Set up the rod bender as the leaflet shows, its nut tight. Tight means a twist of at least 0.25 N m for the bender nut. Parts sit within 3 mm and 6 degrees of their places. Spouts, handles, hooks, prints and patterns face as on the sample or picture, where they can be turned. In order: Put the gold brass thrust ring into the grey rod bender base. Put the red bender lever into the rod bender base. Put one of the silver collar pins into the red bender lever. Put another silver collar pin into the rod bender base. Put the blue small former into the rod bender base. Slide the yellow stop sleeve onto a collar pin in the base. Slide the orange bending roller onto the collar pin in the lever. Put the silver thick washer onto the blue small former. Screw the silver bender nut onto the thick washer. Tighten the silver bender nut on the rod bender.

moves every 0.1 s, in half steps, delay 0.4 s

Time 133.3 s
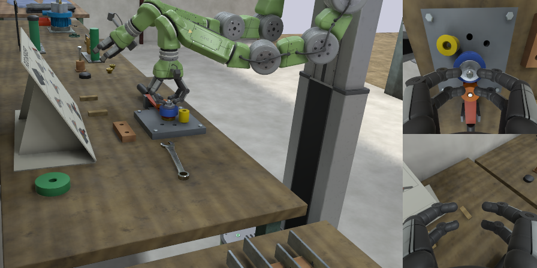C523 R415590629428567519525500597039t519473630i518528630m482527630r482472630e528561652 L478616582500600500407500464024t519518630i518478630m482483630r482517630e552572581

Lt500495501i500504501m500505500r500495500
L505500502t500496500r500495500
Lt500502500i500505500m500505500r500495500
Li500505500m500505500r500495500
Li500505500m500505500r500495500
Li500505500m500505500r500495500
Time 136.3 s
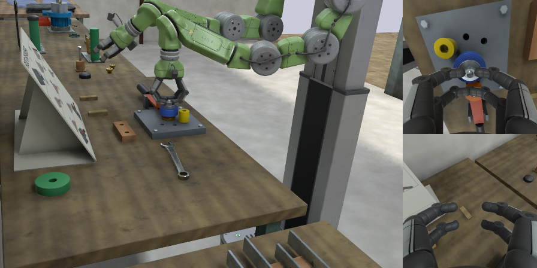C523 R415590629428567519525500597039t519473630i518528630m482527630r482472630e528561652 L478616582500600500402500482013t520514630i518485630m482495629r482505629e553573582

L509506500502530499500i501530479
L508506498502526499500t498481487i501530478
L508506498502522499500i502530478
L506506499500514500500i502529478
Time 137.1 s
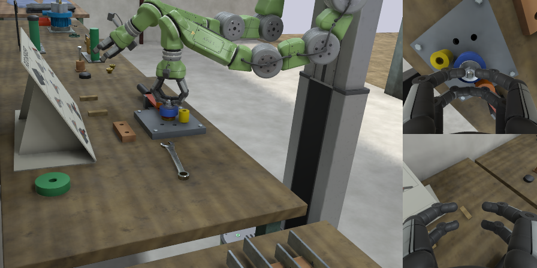C523 R415591629428567519525500597039t519473630i518528630m482527630r482472630e528561652 L480616582500600499402500519013t518514630i518485630m482495629r482505629e554575582

L505506502502500499500t500495497i500509496m500508496r500492496
L504504500502498499500t500501500i500501500m500501500r500499500
L503504501502496499500t500502500i500499500m500499500r500501500
L503502501502492499500t500502500i500498500m500498499r500501499
L500498500500474500500t500503500i500497500m500498499r500502499
L496496500500454500500t500506501i500494501m500494500r500507500
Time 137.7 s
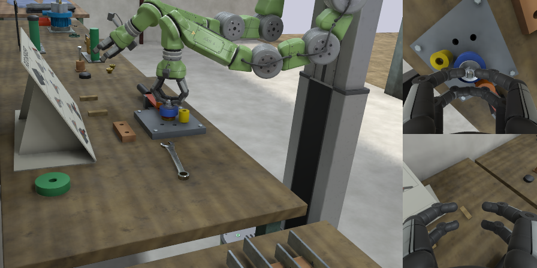C523 R415591629428567519525500597039t519473630i518528630m482527630r482472630e528561652 L480616582500600500402500519013t518514630i518486630m482495630r482506630e554575582

L493496499500432500500t500507501i500493500m500489500r500511500
L490496499501414502500t500506502i500496501m500489501r500510501
L490498494501402502500t500502500i500500501r500507500
L488498491500394500500t500500501i500502500e485482494
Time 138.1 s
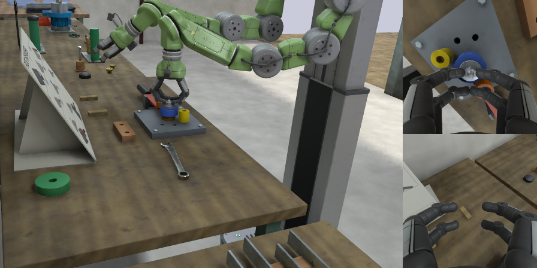C523 R415591629428567519525500597039t519473630i518528630m482527630r482472630e528561652 L480616582500600500400500504018t518518630i518483630m482492629r482508630e554574582

L490498487500390500500t500499500r500502500e485486494
L492498486500390500500t501499500
L496498484500392500500t501498499
L500498484500390500500t500497499
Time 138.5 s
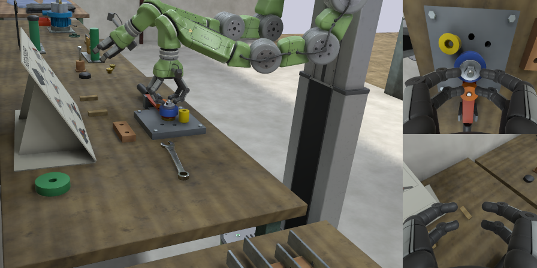C523 R415590629428567519525500597039t519473630i518528630m482527630r482472630e528561652 L477616582500600500419500442028t518523631i518479631m482482630r482518630e552570581

L505498484501390502500t500497500
L506498483500390500500
L510498485500392500500
L513498486500390500500
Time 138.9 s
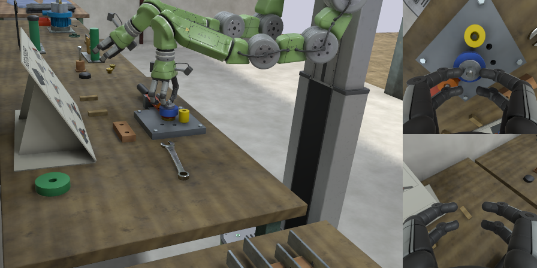C523 R415591629428567519525500597039t519473630i518528630m482527630r482472630e528561652 L475616578501600500488500401026t519522631i518480630m482481630r482519630e551566580

L515500489500390500500
L516498491500392500500
L516500496500408500500e511496499
L515498498500430500500
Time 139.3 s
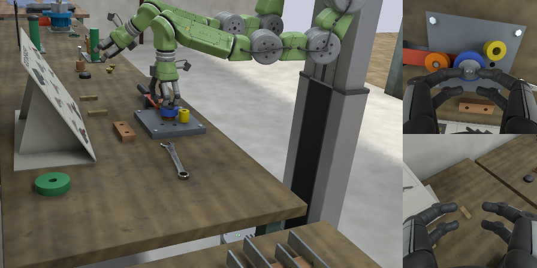C523 R415591629428567519525500597039t519473630i518528630m482527630r482472630e528561652 L476616575500600500566500425023t519519631i518480630m482481630r482519630e553562578

L509498500500462500500
hold
L502498499500498500500
hold
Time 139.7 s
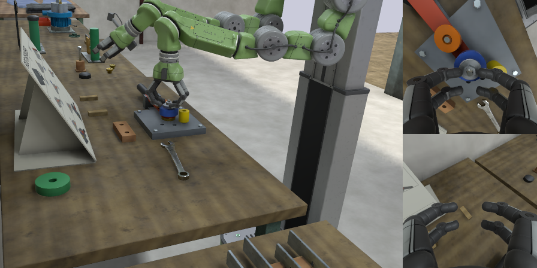C523 R415591629428567519525500597039t519473630i518528630m482527630r482472630e528561652 L479616574500600500599500488023t519519631i518480630m482481630r482519630e556561578

hold
L503500501500504500500t500498500i500503500m500503500r500498500
Lt500496500i500505500m500505500r500495500
L502498499500506500500t500496500
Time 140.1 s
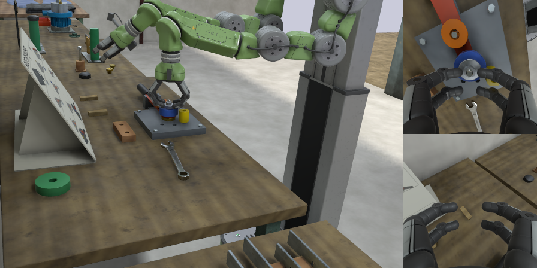C523 R415591629428567519525500597039t519473630i518528630m482527630r482472630e528561652 L479616573500600500600500500023t519519631i518480630m482481630r482519630e556560578

L500498500500508500500t500496500i500505500m500505500r500495500
L500498500500510500500t500497500i500499500m500505500r500495500
L500498500500516500500t500502499m500505500r500495500
L500500500500524500500t500502499i500499499m500505500r500495500
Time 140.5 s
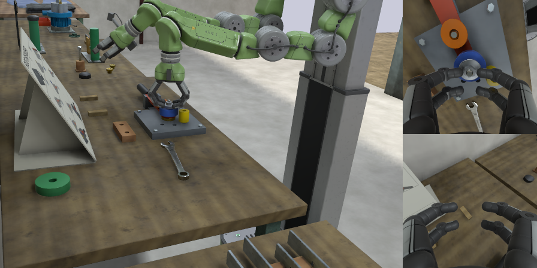C523 R415591629428567519525500597039t519473630i518528630m482527630r482472630e528561652 L479616573500600500600500498018t519517631i518483631m482484630r482517630e556560578

L497500502500534500500m500505500r500495500
L495498503501552502500m500505500r500495500
L493498504501570502500m500505500r500495500
L492498507500584500500t500497500i500502499m500502499r500498499
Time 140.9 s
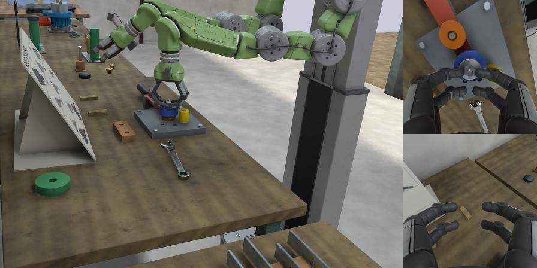C523 R415591629428567519525500597039t519473630i518528630m482527630r482472630e528561652 L479616573501600500599499487017t519516631i518483631m482489630r482511630e555561578

L492498511498594501500t500494498i500508497m500506496r500494496
L493500513498600501500t500491496i500513494m500511492r500490492
Re496498497 L496500514500600500500t500491495i500514493m500512492r500488492e489518504
L499498514500600500500t500491495i500514493m500512492
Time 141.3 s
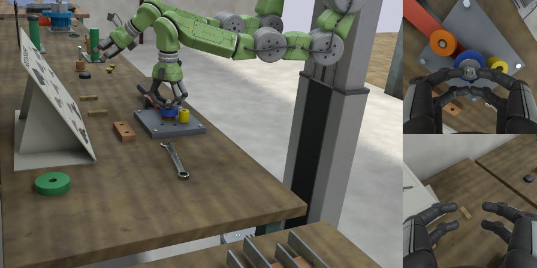C523 R415591629428567519525500597039t519473630i518528630m482527630r482472630e528561652 L477616574500600501584500446019t519517630i518482630m482494631r482507631e553562578

L502498515501598502500r500488493
L503500514501600502500t500491496
L505502513500598500500
L504502511500584500500
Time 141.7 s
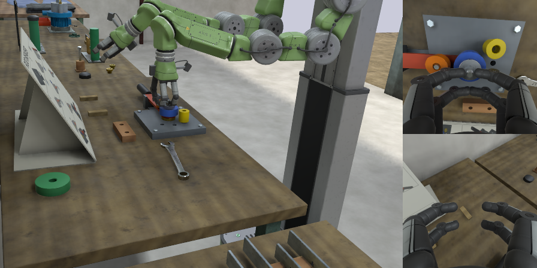C523 R415591629428567519525500597039t519473630i518528630m482527630r482472630e529561652 L475616577500600500525500403013t519514630i518485630m482495630r482506629e551565580

L504500511500564500500
L502500508500536500500
hold
hold
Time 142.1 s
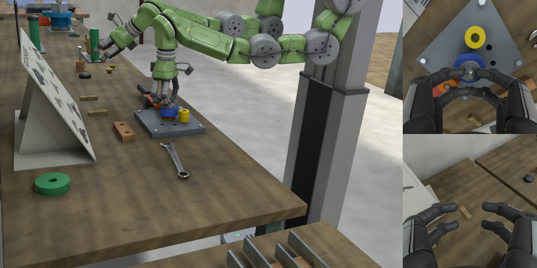C523 R416590629428567519525500597039t519473630i518528630m482527630r482472630e528561652 L476616580500600500454500411013t519513630i518484630m482495630r482506629e551568581

hold
L503498501500500500500
hold
hold
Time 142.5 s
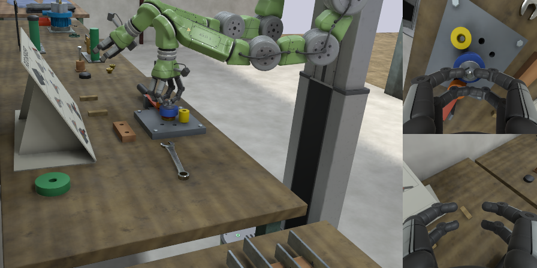C523 R415591629428567519525500597039t519473630i518528630m482527630r482472630e528561652 L476615580500600500435500424012t519513630i518485630m482495630r482506629e552569581

hold
L503498501
hold
hold
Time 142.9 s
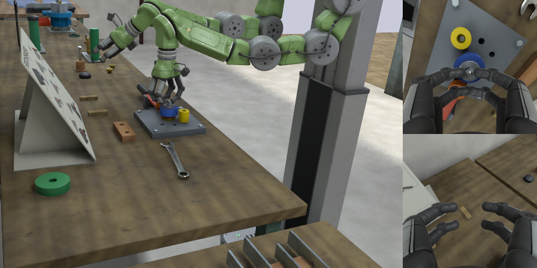C523 R415591629428567519525500597039t519473630i518528630m482527630r482472630e528561652 L476615580500600499435500424012t519513630i518485630m482495630r482506629e552569581

hold
Li500513493m500511493r500489493
Lt500496498i500507497m500505497r500495497
Lt500501500i500501500m500499500r500501500
Li500499500m500497500r500503500
Lt500502500i500498500m500496500r500504500
Lt500502500i500497500
Lt500503500i500496500m500496500r500504500
Lt500505500i500495500m500491501r500508501
Lt500503500i500498500r500508501
Lt499500500i500501500
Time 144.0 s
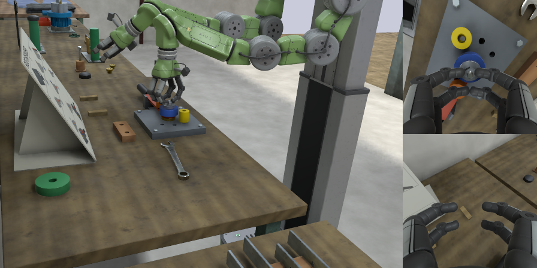C523 R415591629428567519525500597039t519473630i518528630m482527630r482472630e528561652 L476615581500600500435500424016t519515630i518483631m482492630r482509630e552569581

Li500503500
L502500499r500501500
L500502500500496500500
L501504502501494502500
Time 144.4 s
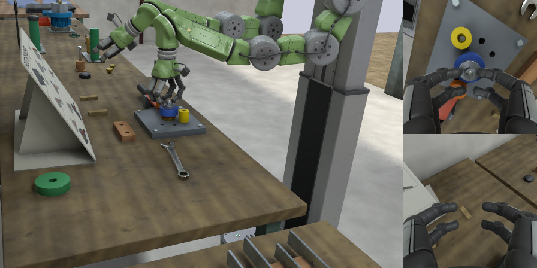C523 R415591629428567519525500597039t519473630i518528630m482527630r482472630e528561652 L476615581500600500435500424024t519519630i518479631m482484631r482516630e552569581

L501502502501494502500
L502500499500494500500
hold
hold
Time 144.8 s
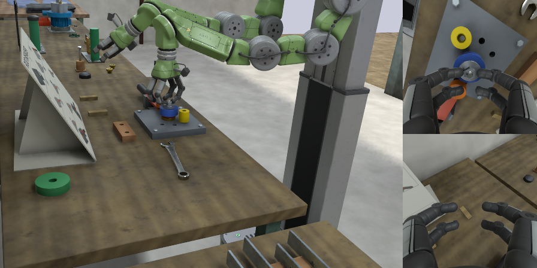C523 R415591629428567519525500597039t519473630i518528630m482527630r482472630e528561652 L476616581500600500437500423020t518518630i518482631m482482631r482518631e552569581

Lt501497500i500503500m500504500r500497500
Lt500496500i500505500m500505500r500495500
L504500500m500505500
Lt500501500i500499500m500505500r500495500
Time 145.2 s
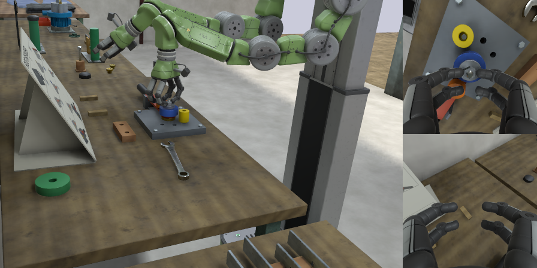C523 R415591629428567519525500597039t519473630i518528630m482527630r482472630e528561652 L476616581500600500439500421019t518518630i518482630m482482631r482518631e552569581

Lm500505500r500495500
Lm500505500r500495500
Lm500505500r500495500
Lm500505500r500495500
Lt500499501m500502500r500497500
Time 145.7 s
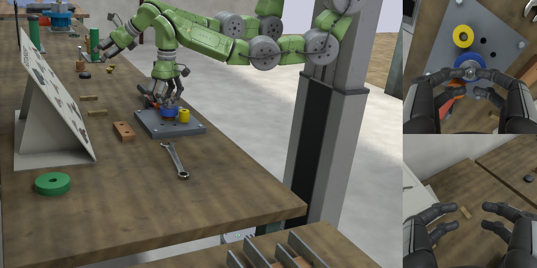C523 R415591629428567519525500597039t519473630i518528630m482527630r482472630e528561652 L476616581500600500439500421016t518516630i518484630m482488631r482513631e552569581

Lt500491496i500512494m500511492r500489492
Lt500484491i500522486m500521483r500480483
Lt500481487i500528480m500526476r500475477
Li500526481m500525479r500476480
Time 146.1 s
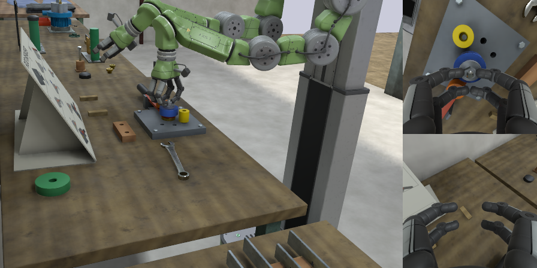C523 R415591629428567519525500597039t519473630i518528630m482527630r482472630e528561652 L476616581500600500439500421017t518516630i518483630m482493631r482507631e552569581

Lt500480487i500528481m500526479r500474480
hold
hold
Li500528480m500526478r500474479
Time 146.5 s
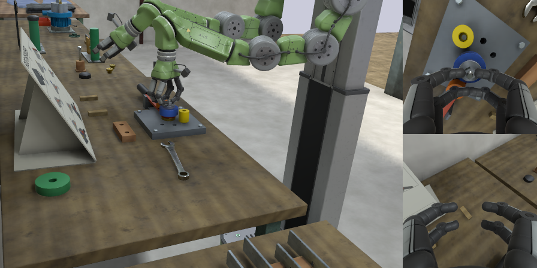C523 R415591629428567519525500597039t519473630i518528630m482527630r482472630e528561652 L476616581500600500439500421013t519514630i518485629m482495629r482506628e552569581

L503500501500500500500
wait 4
L504502500500504500500
L505502502500512500500
L505504502500520500500
L506506503500526500500
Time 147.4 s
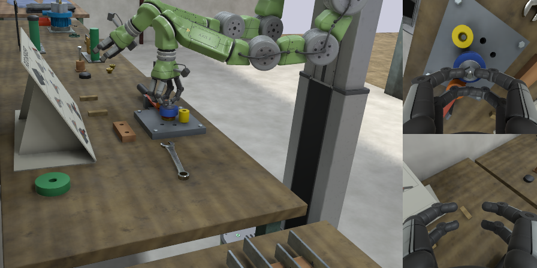C523 R415591629428567519525500597039t519473630i518528630m482527630r482472630e528561652 L476616581500600500438500421012t519513630i518485630m482495629r482505629e552569581

L506508503500532500500
L509508504500536500500
L509506504501538502500
L509508504502538499500
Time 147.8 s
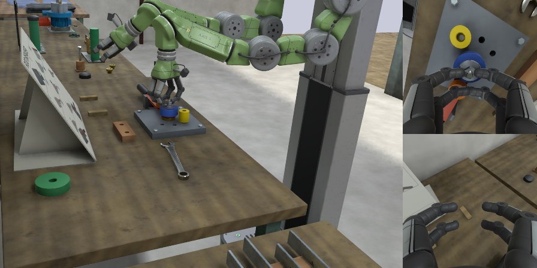C523 R415591629428567519525500597039t519473630i518528630m482527630r482472630e528561652 L476616581500600500430500428013t519513630i518485630m482495629r482505629e552569581

L509508504502536499500
L507508505502534499500
L507508505502530499500i501529478
L506508506502526499500
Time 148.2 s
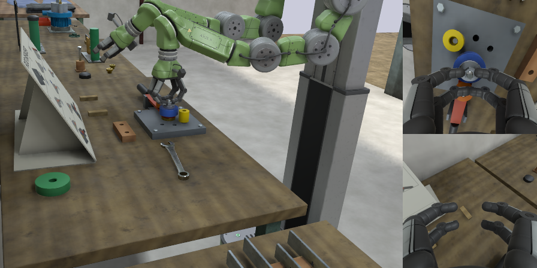C523 R415591629428567519525500597039t519473630i518528630m482527630r482472630e528561652 L477616581500600500415500448013t519513630i518484630m482495629r482505629e552571581

hold
hold
hold
L504504507t499490494i500517491m500515490r500485491
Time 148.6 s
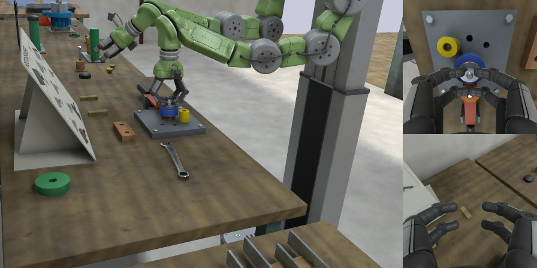C523 R415590629428567519525500597039t519473630i518528630m482527630r482472630e528561652 L478616581500600500405500467013t519514630i518484631m482495629r482505629e553572581

L504502507t500501500i500501500m500501500r500499500
L502500508i500499500m500499500r500501500
L502496508501502502500t500502500i500498500m500499500
Lt500502500i500497500m500499499r500501499
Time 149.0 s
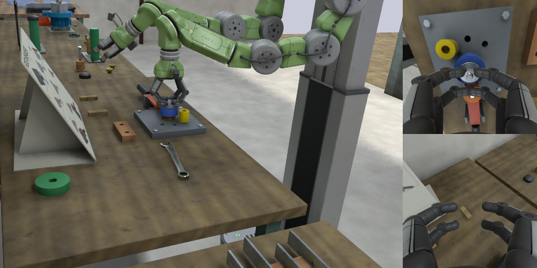C523 R415590629428567519525500597039t519473630i518528630m482527630r482472630e528561652 L478616581500600500404500471013t519514630i518485631m482495630r482505629e553572581

Lt500503499i500496500m500498499r500502499
Lt500507500i500492500m500489500r500511500
Lt500507500i500494500m500488500r500511501
Lt499504500i500498500m500490501r500510501
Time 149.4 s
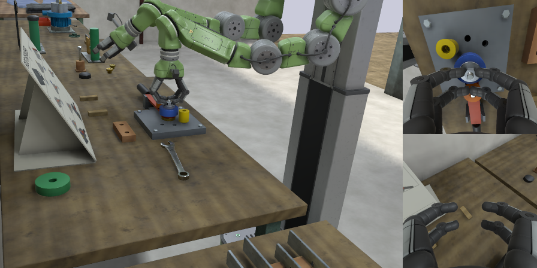C523 R415591629428567519525500597039t519473630i518528630m482527630r482472630e528561652 L478616582500600500404500472017t519516631i518483631m482493630r482507630e553572581

Lt499497500i500504500m500497501r500503501
L502498499500498500500t500495500i500505500
L502498499500494500500t500495500m500501500
L500498500500482500500
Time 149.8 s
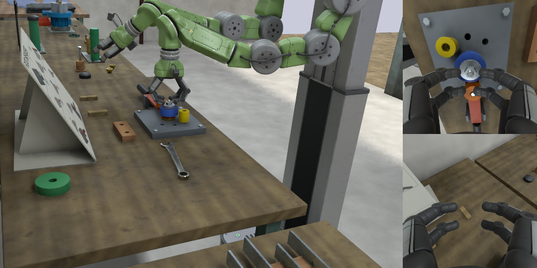C523 R415591629428567519525500597039t519473630i518528630m482527630r482472630e528561652 L478616582500600500404500472030t519523630i518477631m482483630r482517630e553572582

L499500498500464500500i500501500
L495500496500450500500
L494500494500444500500
L497500495500452500500
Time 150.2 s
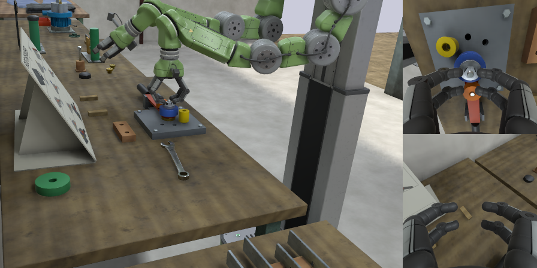C523 R415591629428567519525500597039t519473630i518528630m482527630r482472630e528561652 L478616582500600500406500466020t519518630i518482631m482483631r482517631e553571582

L500502496500468500500
L502500499500484500500
L502500499
hold
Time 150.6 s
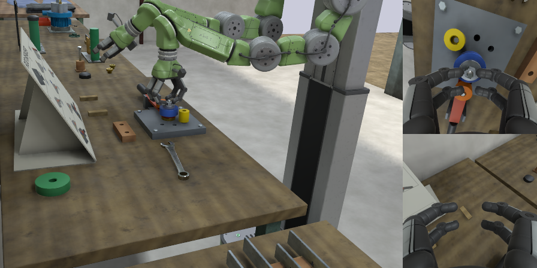C523 R415591629428567519525500597039t519473630i518528630m482527630r482472630e528561652 L476616581500600500425500433019t518517630i518482630m482483631r482517631e552569581

Lt500501501
Lt500500501i500501501m500501500r500499500
Lt500496501i500505501m500505500r500495500
hold
Lt500496500i500502500m500505500r500495500
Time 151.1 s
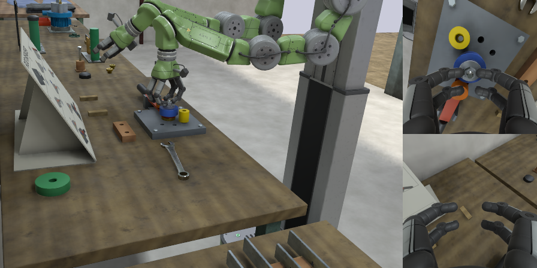C523 R415591629428567519525500597039t519473630i518528630m482527630r482472630e528561652 L476616581501600500430500428019t518517630i518482630m482483631r482517631e552568581

L503502501t500501500i500499500m500505500r500495500
Lm500505500r500495500
Lm500505500r500495500
Lt500501500m500505500r500495500
Lt500499500i500502499m500501499r500498499
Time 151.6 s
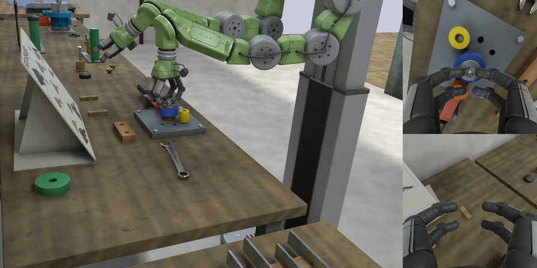C523 R415591629428567519525500597039t519473630i518528630m482527630r482472630e528561652 L476616581500600500430500428015t518515631i518484631m482488631r482512631e552568581

Lt500491495i500514493m500512492r500488492
Lt500484490i500523485m500521483r500479483
Lt500480487i500528480m500526478r500475478
Lm500525479
